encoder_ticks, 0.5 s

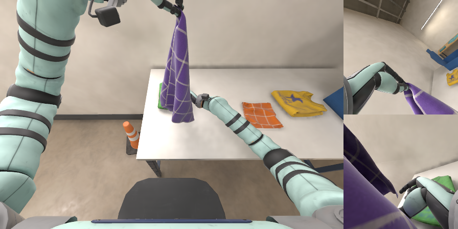R joints 36 33 -33 95 96 -31 46, 527 -10 153, -13 97 -20, 99 13 0, 32, tips 13 9 105, 13 70 105, 6 37 62. L joints 77 41 -21 114 87 -69 41, 471 -14 492, 36 -61 -71, -35 61 -71, 0, tips 15 -34 105, 14 -44 106, 5 -38 53. Torso joints 249. Base. Head 0 48. Camera 133 0 564, 58 0 -82, 0 -100 0
2454,2426,1672,3134,3139,1696,2575,32,13,9,105,13,70,105,6,37,62,2925,2517,1814,3349,3039,1265,2512,0,15,-34,105,14,-44,106,5,-38,53,249,0,0,2048,2048,2593

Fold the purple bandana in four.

2454,2426,1672,3134,3139,1696,2575,32,13,8,105,13,70,105,6,37,62,2925,2517,1814,3349,3039,1265,2512,0,15,-59,94,19,-19,94,5,-38,53,249,0,0,2048,2048,2593
